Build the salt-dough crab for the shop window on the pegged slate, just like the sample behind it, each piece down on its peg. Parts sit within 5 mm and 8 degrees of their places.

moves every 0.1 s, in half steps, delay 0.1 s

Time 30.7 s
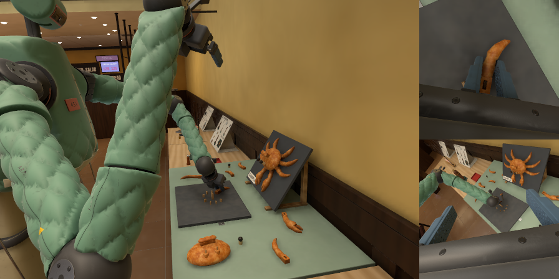C513 R496488440527545585584532456110e448569337 L508645565531580552585501447021e444538636

L498500501498500501507
hold
hold
hold
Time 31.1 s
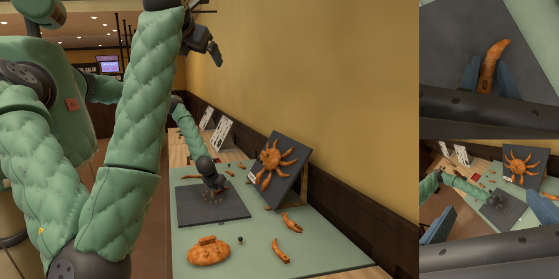C513 R496488440527545585584532456110e448569337 L508646565531580551585501447028e444538636

L497494502
L497484502
L498472504e507484500
L503458515502496499500
L509452533502488499500
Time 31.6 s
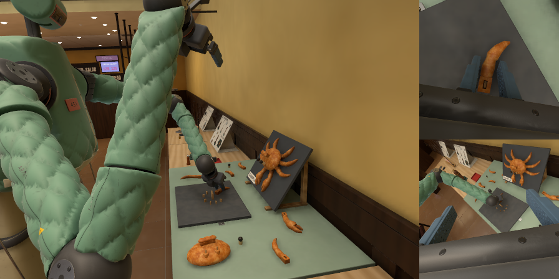C513 R496488440527545585584532456110e448569337 L508643566531580551585501447028e444536637

L518460559503480498500
L526476580505472496500
L526490587505468496500
L525494583506468498500e498500501
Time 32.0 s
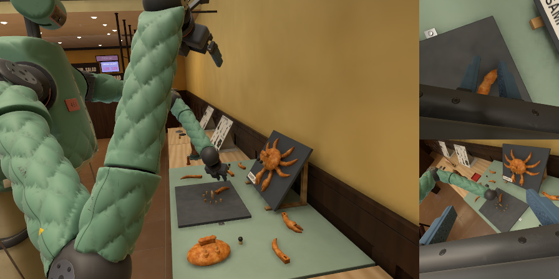C513 R496487440527545585584532456110e448570337 L512635577524579557591501459028e441532642

L523496580506468498500e503498498
L525496578508466497500
L525496578508466497500
L525496578506468498500
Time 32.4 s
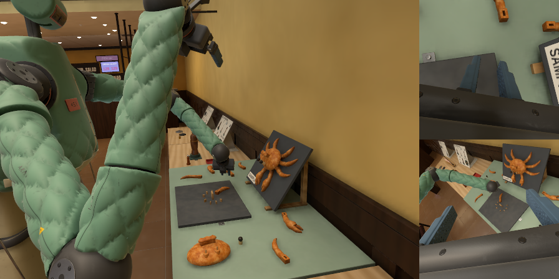C513 R496488440527545585584532456110e448569337 L517635594511576565598501483028e439531643

L526496585507468500500
L525496586507470500500e515504487
L523494572504476499500
L519494558504482499500
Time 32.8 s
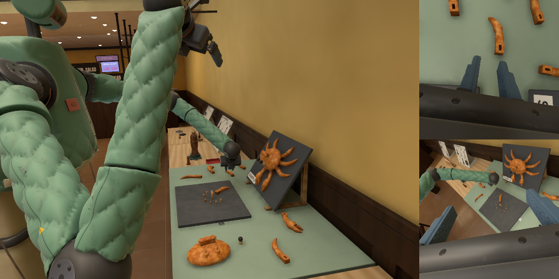C513 R496487440527545585584532456110e448569337 L523635612495572569600501507028e439532643

L511496539503488500500
L504496522502494499500
L501496512
hold
